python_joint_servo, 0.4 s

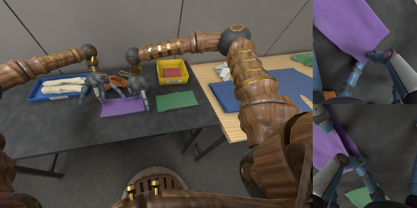R joints 23 95 -103 101 92 -76 152, 641 4 28, 0 0 -100, 28 -96 0, 0, tips 0 -10 177, 132 0 168, -15 -2 172, -133 0 168. L joints 40 88 -101 86 -70 100 -135, 626 240 36, -50 0 -87, -87 0 50, 5, tips 0 14 179, 130 0 169, -1 -10 180, -131 0 168. Torso joints 258. Base. Head -10 54. Camera 110 -11 642, 57 -10 -81, -17 -99 0
right.servo_j([0.402, 1.652, -1.804, 1.768, 1.600, -1.326, 2.645])
right.gripper.move(0.000)
right.move_thumb(0.000, -0.010, 0.177)
right.move_index(0.132, 0.000, 0.168)
right.move_middle(-0.015, -0.002, 0.172)
right.move_ring(-0.133, 0.000, 0.168)
left.servo_j([0.706, 1.539, -1.758, 1.497, -1.223, 1.745, -2.350])
left.gripper.move(0.005)
left.move_thumb(0.000, 0.014, 0.179)
left.move_index(0.130, 0.000, 0.169)
left.move_middle(-0.001, -0.010, 0.180)
left.move_ring(-0.131, 0.000, 0.168)
torso.move(0.258)
base.move(0.000, 0.000, 0.000)
head.move(-0.172, 0.942)

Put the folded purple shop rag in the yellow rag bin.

right.servo_j([0.402, 1.653, -1.801, 1.762, 1.603, -1.329, 2.639])
right.gripper.move(0.033)
right.move_thumb(0.000, -0.026, 0.179)
right.move_index(0.146, 0.000, 0.158)
right.move_middle(0.000, 0.026, 0.179)
right.move_ring(-0.145, 0.000, 0.158)
left.servo_j([0.703, 1.542, -1.755, 1.492, -1.221, 1.748, -2.352])
left.gripper.move(0.031)
left.move_thumb(0.000, 0.025, 0.179)
left.move_index(0.146, 0.000, 0.158)
left.move_middle(0.000, -0.025, 0.178)
left.move_ring(-0.145, 0.000, 0.158)
